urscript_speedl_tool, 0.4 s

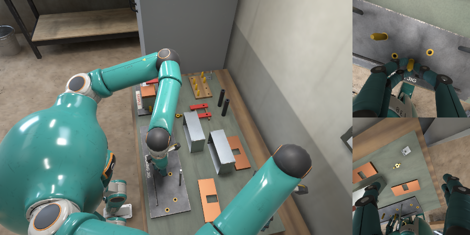R 241 657 218, 0 100 0, -17 0 -99, 126, tips 0 -75 146, 12 74 147, -12 74 147. L -57 809 388, -4 99 10, 44 11 -89, 4, tips 0 13 145, 12 -14 147, -12 -3 144. Base. Camera 854, 1 79 61, 100 -1 0

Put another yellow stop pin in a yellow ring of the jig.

speedl(in_tool([0.000, 0.000, 0.000, 0.00, 0.00, 0.00]), a=5) # right
rq_move(0) # right
set_thumb([0.000, 0.000, 0.000]) # right
set_index([0.000, 0.000, 0.000]) # right
set_middle([0.000, 0.000, 0.000]) # right
speedl(in_tool([0.009, -0.022, -0.127, 0.00, 0.00, -0.03]), a=5) # left
rq_move(206) # left
set_thumb([0.000, 0.017, 0.000]) # left
set_index([0.000, -0.014, -0.002]) # left
set_middle([0.000, -0.036, 0.006]) # left
set_base([0.000, 0.000, 0.000])
